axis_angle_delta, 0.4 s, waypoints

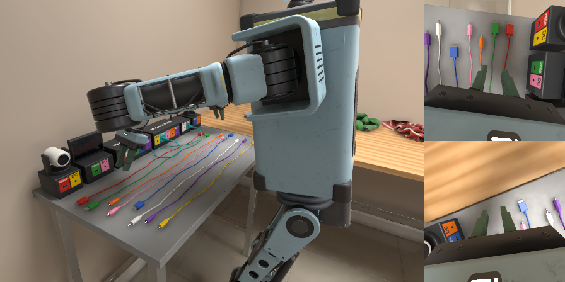R 464 -425 892, -6 -42 -91, -99 16 -1, 28. L 484 248 892, 7 41 -91, 99 -16 1, 32. Base. Camera -139 777 1320, 44 -81 -39, -87 -49 4

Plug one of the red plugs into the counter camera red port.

right position: 0.0 0.0 0.0; rotation: -0.22 -0.14 0.96 0.3
left position: 0.0 -0.1 0.1; rotation: -0.10 0.28 -0.95 0.2
base: 0.0 1.8 8.6
